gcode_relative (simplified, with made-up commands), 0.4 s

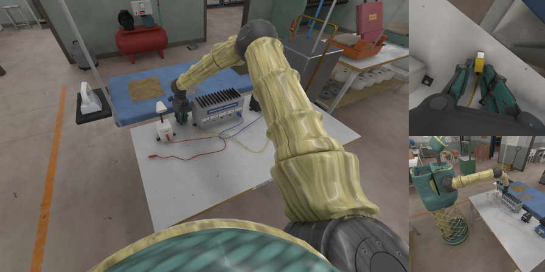R 907 -262 23, 5 2 -100, 29 -96 -1, 27. Base. Head -26 47. Camera 123 -36 737, 61 -30 -73, -44 -90 0

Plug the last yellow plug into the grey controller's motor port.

G91 G1 X0.0 Y-0.1 Z-3.3 A0.0 B0.2 C0.0 S0.4
